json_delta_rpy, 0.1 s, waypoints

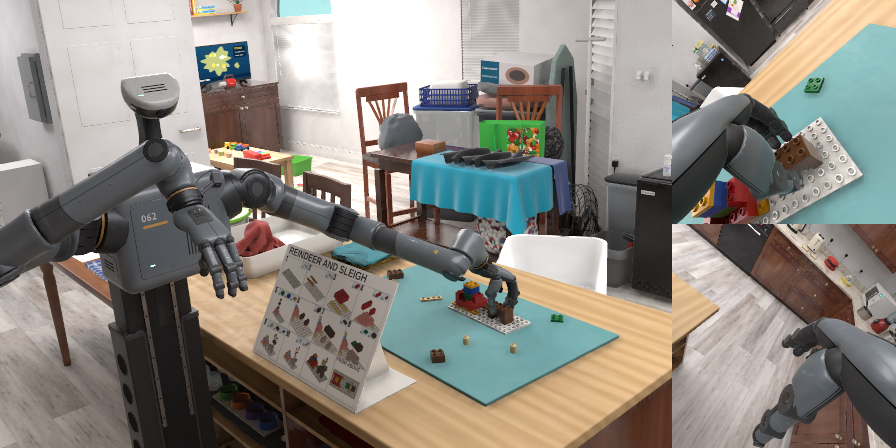R 495 -102 409, 0 0 -100, 100 0 0, 96, tips 17 -13 122, 29 106 123, 6 107 125, -18 107 121. L 462 732 58, -1 0 -100, -11 -99 0, 40, tips 17 -17 124, 26 -74 125, 6 -74 125, -13 -41 61. Base. Camera 1560 -649 862, -76 58 -30, 63 78 -8

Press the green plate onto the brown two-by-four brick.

{"right": {"position": {"x": 0.0, "y": -0.1, "z": -0.1}, "thumb": {"thumb_x": 0.0, "thumb_y": 0.1, "thumb_z": 0.0}}, "left": {"position": {"x": 0.2, "y": -0.2, "z": -0.4}, "rotation": {"roll": -0.2, "pitch": -0.3, "yaw": -0.6}, "thumb": {"thumb_x": 0.0, "thumb_y": -1.1, "thumb_z": 0.0}, "index": {"index_x": 0.5, "index_y": -0.6, "index_z": 0.0}, "middle": {"middle_x": 0.0, "middle_y": -0.6, "middle_z": 0.0}, "ring": {"ring_x": 0.0, "ring_y": 0.9, "ring_z": 4.5}}, "base": {"forward": -0.2, "left": 0.1, "turn_left": 0.0}}
